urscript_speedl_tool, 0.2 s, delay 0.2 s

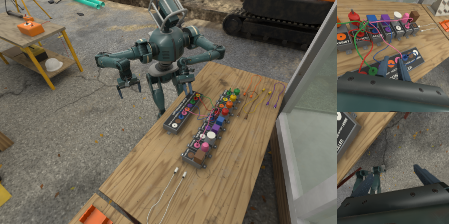R -269 753 854, 0 100 0, -89 0 -45, 110. L 101 819 912, 18 66 -73, -93 -13 -35, 25. Base. Camera 988, -3 74 67, 100 4 0

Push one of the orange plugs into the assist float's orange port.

speedl(in_tool([0.000, 0.000, 0.000, 0.00, 0.00, 0.00]), a=5) # right
rq_move(0) # right
speedl(in_tool([0.063, -0.201, -0.018, -0.01, -0.27, -0.93]), a=5) # left
rq_move(198) # left
set_base([0.000, 0.000, 0.00])
